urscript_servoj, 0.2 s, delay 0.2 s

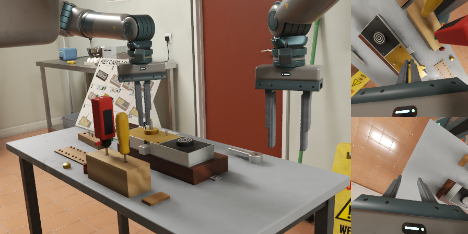R joints 89 53 -119 113 -104 63 -136, 516 -313 143, 0 0 -100, -34 94 0, 56. L joints 66 34 -93 120 -115 87 -33, 462 120 134, 0 1 -100, -87 50 1, 8. Torso joints 929. Base. Camera -209 -780 417, 64 73 -24, 74 -67 -5
servoj([1.5509, 0.9255, -2.0751, 1.9778, -1.8125, 1.0986, -2.3717]) # right
rq_move(143) # right
servoj([1.1498, 0.5947, -1.6149, 2.0882, -2.0131, 1.5099, -0.5779]) # left
rq_move(240) # left
set_torso([0.929])
set_base([0.000, 0.000, 0.0000])

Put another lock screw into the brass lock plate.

servoj([1.5511, 0.9254, -2.0750, 1.9794, -1.8133, 1.0987, -2.3699]) # right
servoj([1.1191, 0.4528, -1.6241, 2.0081, -2.0478, 1.5225, -0.5163]) # left
rq_move(255) # left
set_base([0.000, 0.000, -0.0004])
